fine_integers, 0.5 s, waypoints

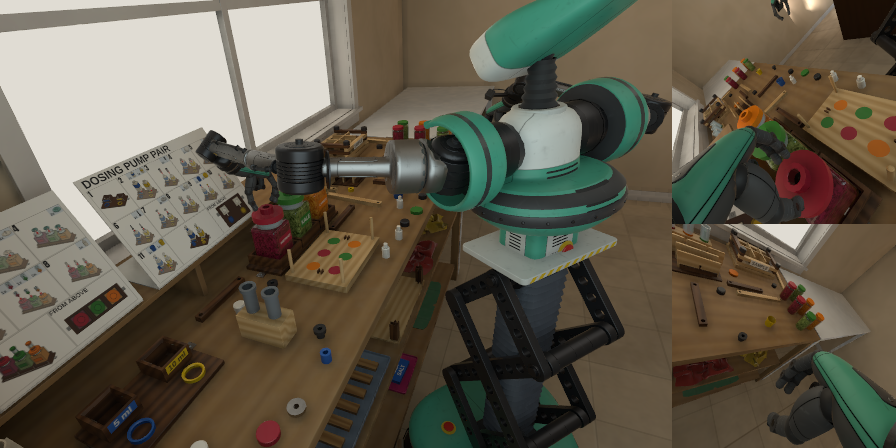R 460 -326 208, 0 -1 -100, 98 -18 0, 32, tips 16 23 125, 23 70 126, 6 70 126, -10 40 66, -22 39 60. L 470 512 196, -1 -1 -100, -35 94 0, 50, tips 16 -14 125, 23 -79 126, 6 -80 125, -10 -41 63, -21 -39 57. Base. Camera -565 710 670, 81 -32 -48, -42 -90 -10
46043,-32601,20822,24087,20118,-138,3182,1563,2325,12493,2334,6970,12557,642,7045,12581,-991,4019,6577,-2163,3939,5972,46991,51165,19628,5612,-30805,99,5040,1627,-1424,12453,2335,-7934,12558,604,-7994,12533,-965,-4056,6311,-2130,-3931,5675,0,0,0

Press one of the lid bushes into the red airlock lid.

46024,-32615,20818,24086,20118,-134,3175,1567,2349,12498,2429,6977,12557,640,7049,12578,-1000,4017,6566,-2140,3919,5918,45485,49108,24128,9993,-29676,75,5206,1485,-1275,12449,2326,-8011,12557,605,-8077,12535,-966,-4082,6585,-2129,-3932,5869,-31,30,-1
